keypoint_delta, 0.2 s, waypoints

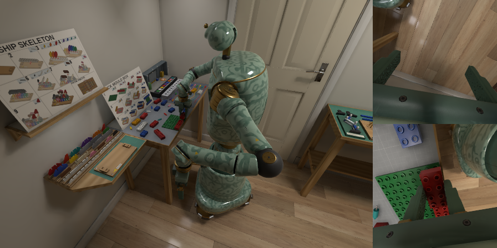R -21 741 1077, 0 100 0, 94 0 -34, 31. L -10 709 480, 0 100 0, -18 0 -98, 110. Base. Camera 792, 0 61 79, 100 0 0

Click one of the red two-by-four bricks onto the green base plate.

R500522499529500492471500512 L500500501500500499499501499 B500500500
